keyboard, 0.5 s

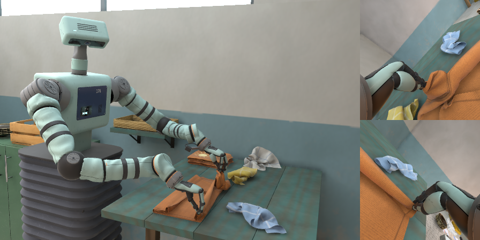R 78 484 1069, 28 95 -13, 87 -31 -39, 0, tips 14 34 105, 19 43 106, 3 39 106. L 185 437 1364, 25 96 -13, -86 28 42, 0, tips 9 -43 103, 17 -34 102, 3 -43 106. Base. Camera 1324, 0 16 99, 100 -3 0

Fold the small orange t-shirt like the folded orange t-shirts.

R> d9 r1 s4 i1 j2 L> d26 r4 s12 i2 q2 j3
